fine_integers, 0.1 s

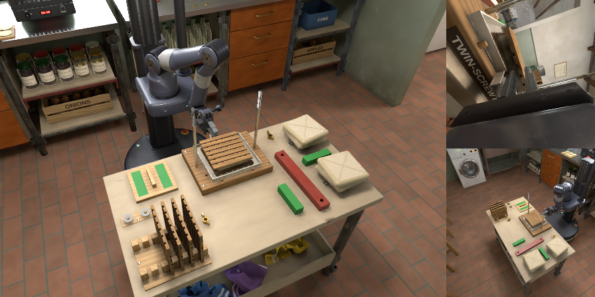R 477 102 86, 100 1 3, -3 0 100, 20. Base. Camera 1467 -333 1055, -64 31 -70, 42 91 1
47676,10232,8576,11836,11975,12254,1956,0,0,0

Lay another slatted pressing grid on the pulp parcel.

47613,10226,8418,11837,11977,12253,1956,24,14,0
